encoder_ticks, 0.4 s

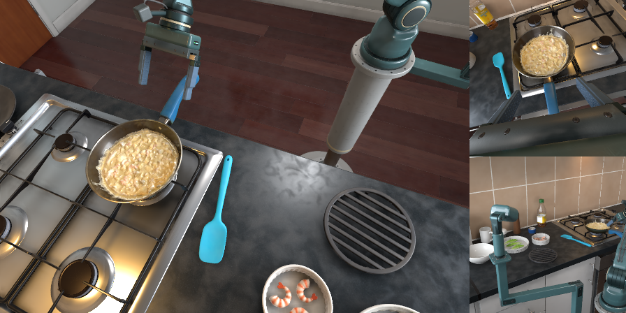R joints 55 40 78 -41 29 -27, 489 -406 148, 68 3 -73, 5 -100 0, 108. Camera 795 -27 601, -42 -29 -86, -48 87 -6
2672,2499,2937,1582,2373,1742,108

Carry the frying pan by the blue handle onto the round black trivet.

2667,2535,2969,1603,2322,1693,63
